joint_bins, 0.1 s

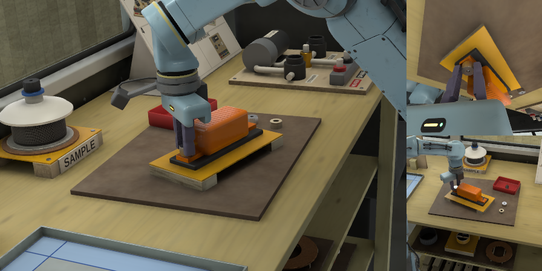R joints -29 34 -52 96 8 75 79, 564 -47 926, 1 0 -100, 75 -66 1, 22. Torso joints 395. Camera 96 807 1331, 42 -83 -38, -90 -43 -6

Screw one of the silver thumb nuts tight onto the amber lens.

134 124 140 127 121 125 99 133 128
